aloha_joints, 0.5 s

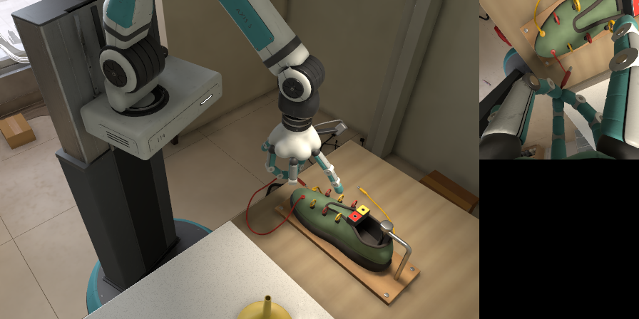R joints -3 9 125 -1 45 103, 479 18 159, 2 -1 -100, -17 -99 1, 0, tips 0 -7 135, 102 -33 138, 7 4 136, -5 5 135, -102 -33 138. Torso joints 736. Base. Camera 730 -590 825, -39 61 -69, 84 54 0
[-0.047, 0.166, 2.176, -0.013, 0.781, 1.797, 0.00, 0.000, -0.007, 0.135, 0.102, -0.033, 0.138, 0.007, 0.004, 0.136, -0.005, 0.005, 0.135, -0.102, -0.033, 0.138, 0.736, 0.000, 0.000, 0.000]

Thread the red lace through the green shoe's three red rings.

[-0.259, 0.238, 2.260, -0.288, 0.479, 2.438, 0.00, 0.000, -0.002, 0.131, 0.102, -0.033, 0.138, 0.002, 0.003, 0.133, -0.001, 0.002, 0.132, -0.102, -0.033, 0.138, 0.736, 0.000, 0.000, 0.000]
